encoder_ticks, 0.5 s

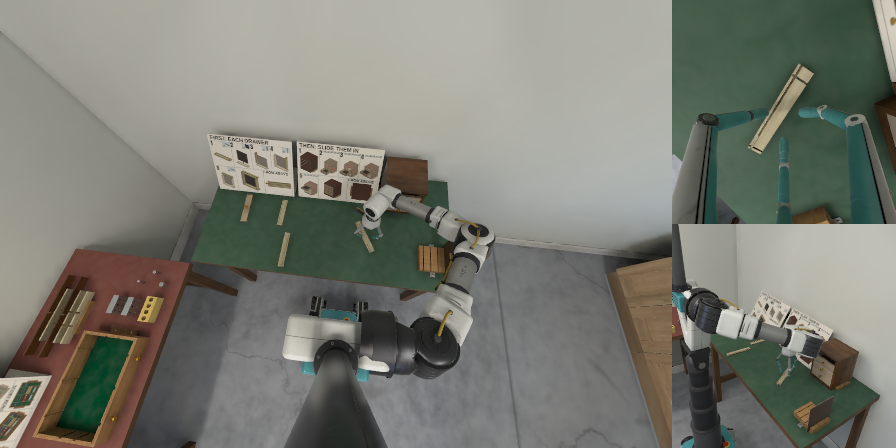R joints 71 34 -98 87 -106 71 -64, 497 -100 35, 0 0 -100, 51 -86 0, 52, tips 0 -33 200, 28 16 199, -28 16 199. Torso joints 478. Base. Camera 37 0 1179, 39 5 -92, 12 -99 0
2855,2438,936,3033,842,2854,1315,52,0,-33,200,28,16,199,-28,16,199,478,0,0,2048

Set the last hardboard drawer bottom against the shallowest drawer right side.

2863,2452,939,3049,849,2864,1318,51,0,-32,199,28,16,199,-28,16,199,478,0,0,2048
